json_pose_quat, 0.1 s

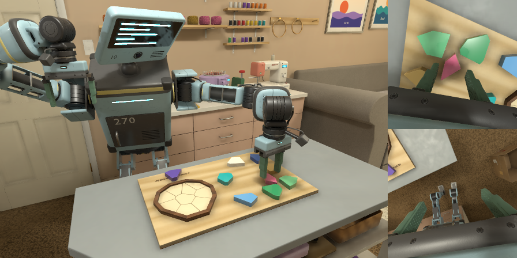R 389 -166 1142, 0 0 -100, 0 -100 0, 110. L 589 425 914, 0 0 -100, 32 -95 0, 53. Camera 1156 67 1302, -92 18 -35, 21 98 -3
{"right": {"position": [0.389, -0.166, 1.142], "rotation": [0.000, -1.000, 0.000, 0.000], "gripper": 0.110}, "left": {"position": [0.589, 0.425, 0.914], "rotation": [0.001, -0.987, -0.161, -0.001], "gripper": 0.053}}

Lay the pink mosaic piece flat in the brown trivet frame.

{"left": {"position": [0.589, 0.424, 0.913]}}
